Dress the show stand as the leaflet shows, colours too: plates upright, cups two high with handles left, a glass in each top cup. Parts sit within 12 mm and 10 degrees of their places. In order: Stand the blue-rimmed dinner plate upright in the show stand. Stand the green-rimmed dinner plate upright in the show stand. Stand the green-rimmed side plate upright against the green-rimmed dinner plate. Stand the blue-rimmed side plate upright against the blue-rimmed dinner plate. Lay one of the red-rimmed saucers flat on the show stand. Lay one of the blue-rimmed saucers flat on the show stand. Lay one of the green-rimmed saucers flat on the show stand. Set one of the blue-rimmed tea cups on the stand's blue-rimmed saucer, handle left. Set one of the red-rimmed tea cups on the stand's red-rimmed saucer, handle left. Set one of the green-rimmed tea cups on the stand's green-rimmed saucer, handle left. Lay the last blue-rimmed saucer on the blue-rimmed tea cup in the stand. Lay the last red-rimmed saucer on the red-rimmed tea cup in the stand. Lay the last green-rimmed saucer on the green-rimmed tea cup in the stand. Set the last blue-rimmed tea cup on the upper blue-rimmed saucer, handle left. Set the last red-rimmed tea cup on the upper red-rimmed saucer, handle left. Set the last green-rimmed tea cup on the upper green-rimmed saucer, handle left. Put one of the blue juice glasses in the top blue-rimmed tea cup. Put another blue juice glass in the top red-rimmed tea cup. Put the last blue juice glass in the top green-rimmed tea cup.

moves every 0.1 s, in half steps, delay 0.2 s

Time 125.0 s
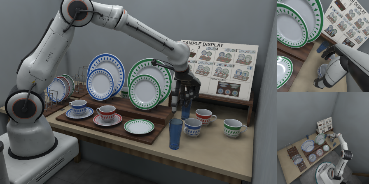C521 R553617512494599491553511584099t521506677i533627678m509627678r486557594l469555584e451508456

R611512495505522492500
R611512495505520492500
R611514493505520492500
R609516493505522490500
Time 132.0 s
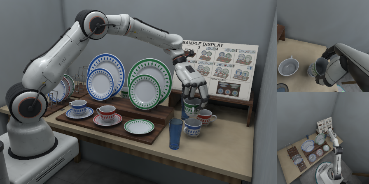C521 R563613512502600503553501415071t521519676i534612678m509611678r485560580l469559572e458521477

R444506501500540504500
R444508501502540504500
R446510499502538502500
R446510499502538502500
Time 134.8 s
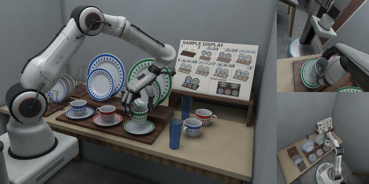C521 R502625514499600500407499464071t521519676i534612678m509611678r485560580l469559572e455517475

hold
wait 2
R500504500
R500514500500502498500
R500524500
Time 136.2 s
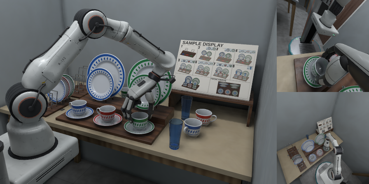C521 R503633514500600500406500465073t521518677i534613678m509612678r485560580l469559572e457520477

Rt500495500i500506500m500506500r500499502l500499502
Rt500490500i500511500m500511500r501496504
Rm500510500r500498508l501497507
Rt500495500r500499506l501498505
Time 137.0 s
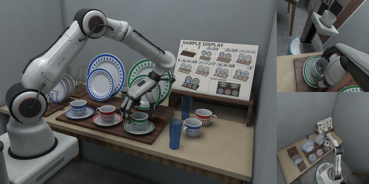C521 R503633514500600500406500465097t521507677i534625678m509625678r486557588l469556579e457520477

R498460500r500500503l500501502
R496452500500496498500r500500503
R492454501500492498500t500501500i500499500m500499500l500501502
R485466507498484498500t500507500i500493500m500493500
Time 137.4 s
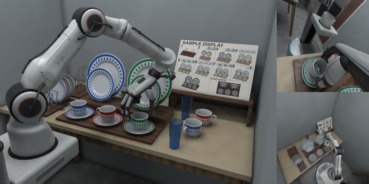C521 R502628514500600500406500465097t521507677i534625678m509626678r486557592l470555583e456518476

R479476510494476495500t500512500i500488500m500488500
R472486517492470495500t500512500i500488500m500488500
R466490521492466495500t500511500i500488500m500488500
R462494522492464495500t500510500i500488500m500488500
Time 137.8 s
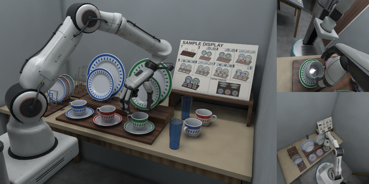C521 R500620515502600499411502454084t521513677i534618678m509619678r486557594l470555585e451515476

R460494522492464495500t500509500i500488500m500487500
R459492524494462495500t500509500i500488500m500487500
R455494526494462495500t500510500i500488500m500487500
R453494528494464495500t500510500i500488500m500488500
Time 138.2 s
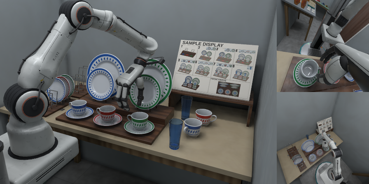C521 R493619520507600495426502432054t521527677i534602678m509602678r486557594l470555585e444513480

R453492528492464495500t500511500i500494500m500494500
R453492528492462495500t500511500i500496500m500497500
R451494527494464495500t500503499i500497499m500497499r500500499l501500499
R453492528495464493500t500501500i500499500m500499500r499500500l501500500
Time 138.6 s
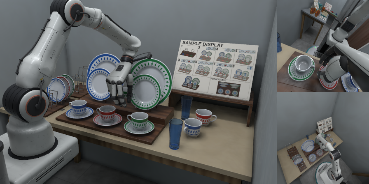C521 R483618526512599494449501414027t521539677i534588678m509587678r486557594l470555585e435510483

R453492528495464493500t500501500i500499500m500499500r499500500
R451494527494464495500t501507499i499497500m500498499r500500499l500500499
R451494525494464497500t500503500i499500500m500501500r501500500l500500501
R451492527494464495500i500501500m500501500l500500501
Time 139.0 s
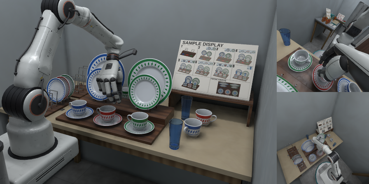C521 R474616532519598494475499403021t521544677i534586678m509586678r485557594l470555584e427508485

R451492527494462495500r500500501l500500501
R451494527494464495500
R451494527494464495500
R451492525496464496500
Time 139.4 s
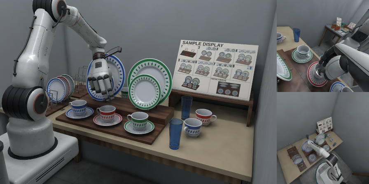C521 R463615539523597495503494400018t521547677i533586678m509586678r486557594l470555585e418507486

R451492525496464496500
R451492527494462495500
R451494527494462495500
R451494525496464496500
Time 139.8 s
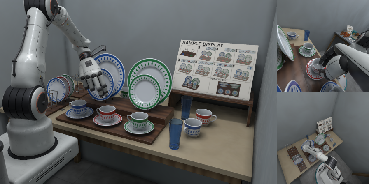C521 R453614545528596499530490405018t521547677i534586678m509586678r486557594l470555585e411506486

R453494526497464494500
R453492526494464495500
R451492525494464495500
R451492525496462496500
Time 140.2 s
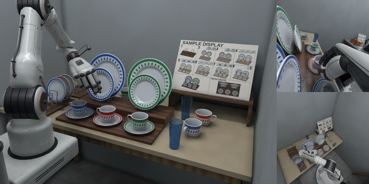C521 R442613552532595503554484418018t521547677i534586678m509586678r486557594l470555585e404505485

R453492526496462496500
R453492526496464496500
R453494526494464495500
R453494526494462495500
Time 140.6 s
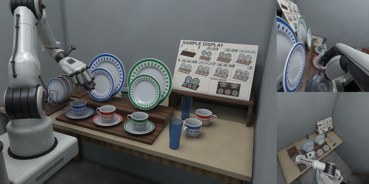C521 R432611558534594508574479437018t521547677i534586678m509586678r486557594l470555585e398505483

R453492526496462496500
R453490526496462496500
R453492524496464496500
R455492526497464494500
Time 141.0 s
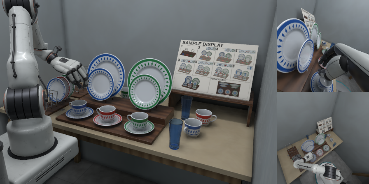C521 R421610564534593514588473461018t521547677i534586678m509586678r486557594l470555585e394504481

R455492526497462494500
R453492526494462495500
R453492526494462495500
R455492526496464496500
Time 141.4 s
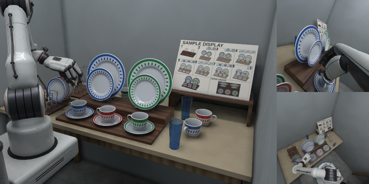C521 R411608571534592520594468487018t521547677i534586678m509586678r486557594l470555585e391503478

R455492524496462496500
R457490524496462496500
R457490524496464496500
R459492524496464496500
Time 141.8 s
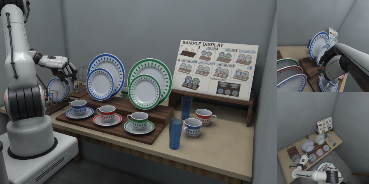C521 R401607577531592525592464516018t521547677i534586678m509586678r486557594l470555585e389502474

R459494524496462496500
R461492524494462495500
R464492523494462495500
R468492523496462496500
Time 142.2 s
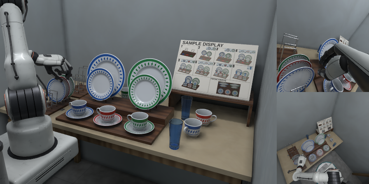C521 R391606583528591530582462542018t521547677i534586678m509586678r486557594l470555585e389501471

R470494523496464496500
R472494521496462496500
R476494520496464496500
R480496518496464496500
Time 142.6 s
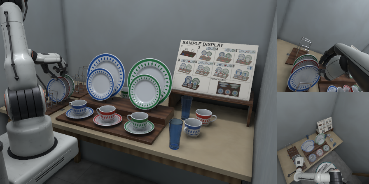C521 R383605589523592532566461564018t521547677i534586678m509586678r486557594l470555585e391499468

R484498517496468496500
R491496511498476498500
R497496508500484498500
R500498504500492500500
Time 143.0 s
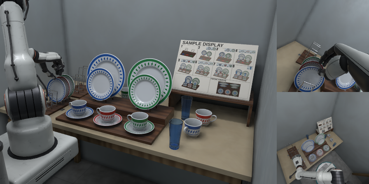C521 R377605593518592534545461581018t521547677i534586678m509586678r486557594l470555585e394498466

hold
R502498498
hold
hold
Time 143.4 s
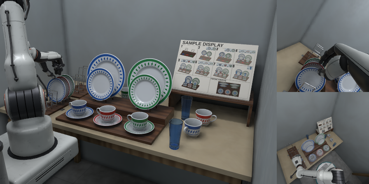C521 R376604595516592535538462584018t521547677i534586678m509586678r486557594l470555585e394498465

hold
R502498498
R504498498
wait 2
R502504498
R502512496500498500500
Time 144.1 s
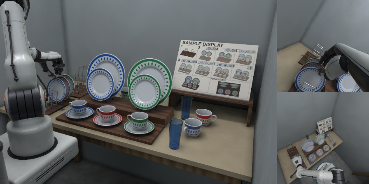C521 R377604595516592535539462584018t521547677i534586678m509586678r486557594l470555585e395498465

R502524496
R502530496
R502532498
R502526500t500503500i500497500m500497500
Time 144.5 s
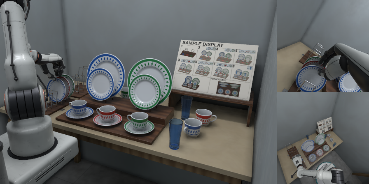C521 R377608594516592535538462584018t521547677i534586678m509586678r486557594l470555585e394498466

R502518500t500505500i500495500m500495500
R502510498t500505500i500495500m500495500
Rt500505500i500495500m500495500
Rt500505500i500495500m500495500
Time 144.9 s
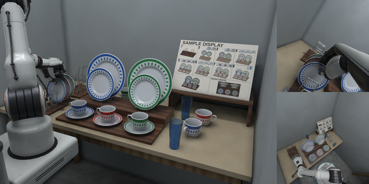C521 R377614594516592535538462584011t522550677i534582678m509582678r486557594l470555585e393500470

Rt500505500i500494500m500495500
Rt500505500i500494500m500494500
Rt500506498i499496498m499497498r500500499l501500499
R500500498t502521491i497490495m499491494r500501496l501501497
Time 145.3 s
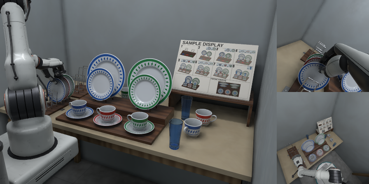C521 R377614594516592535538462584001t522555677i534577679m509577679r486557594l470555585e393500470

Rt504534484i496484492m498485491r500500496l501500496
Rt505537482i496482492m498483490r500500496l501500496
Rt505536483r500500496l501501496
Rm500483491r500500496l501501496
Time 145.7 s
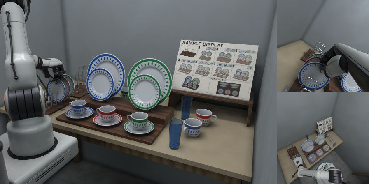C521 R377614594516592535538462584000t521558676i534576678m508576677r486557590l470556582e393500470

Ri495482492r500501496l500501497
R502494498r500501496l500500497
R502490500498500500500r499501496l500501497
R504482502492500503500
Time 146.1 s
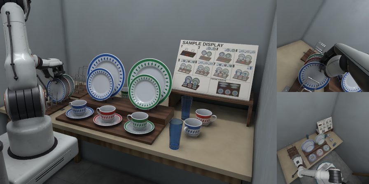C521 R377614594516592535538462584000t522558676i534576678m509576677r486558585l470557577e393500470

R506470505487500507500r499501497l500501497
R507456507481502508500
R507446509479500510500
R507434513483500508500r500502499l500501499
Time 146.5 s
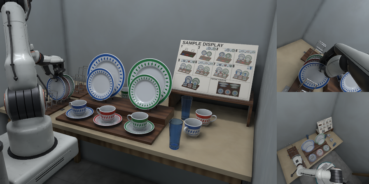C521 R378610595513595528539469587000t522558676i534576678m509576677r486558581l469558573e394499468

R509428513489500505500
R507434509494496499500
R508440505494492495500
R508456497491484491500
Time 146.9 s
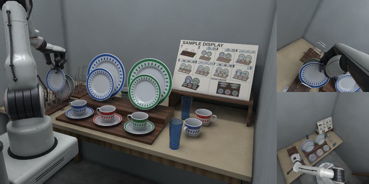C521 R379597597508598517540481589000t522558676i534575678m509576677r486560580l469559572e397498466

R509476489485480487500
R510490481481476484500
R508498477482472482500
R511504473482472482500
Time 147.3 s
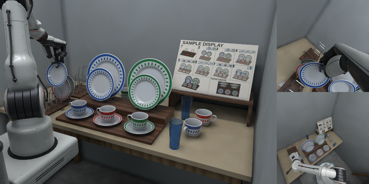C521 R380589596514598510528486595000t522558676i534575678m509576677r486560580l469559572e398497463

R511508471479474484500
R511510471479474484500
R513514469479472484500
R513516469480472482500
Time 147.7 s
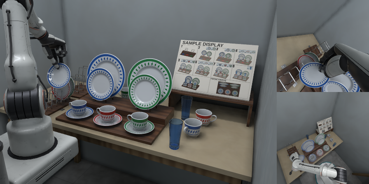C521 R383591590526597500506498600000t522558676i534575678m509576677r486560580l469559572e399496462

R513518469481472484500
R511518469481472484500
R513518469479472484500
R511518469479474484500
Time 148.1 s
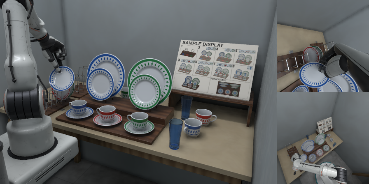C521 R386595584539592494485513598000t522558676i534575678m509576677r486560580l469559572e400496462

R513520467479474484500
R513520467479472484500
R513520467479472484500
R513520467479472484500
